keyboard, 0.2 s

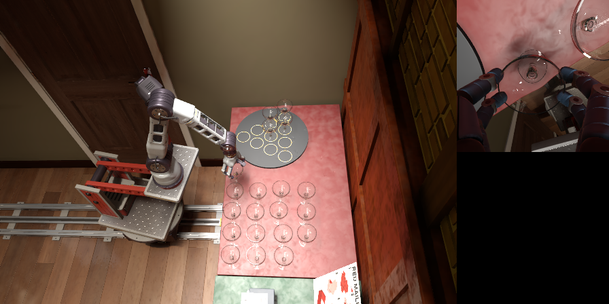R -201 1731 1065, 0 100 0, -64 0 -76, 73, tips 19 -46 147, 18 42 147, -18 42 146, -18 -47 146. Base. Camera 1852, -11 82 56, 99 13 0

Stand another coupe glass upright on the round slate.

> d3 r20 w19 q1 x15
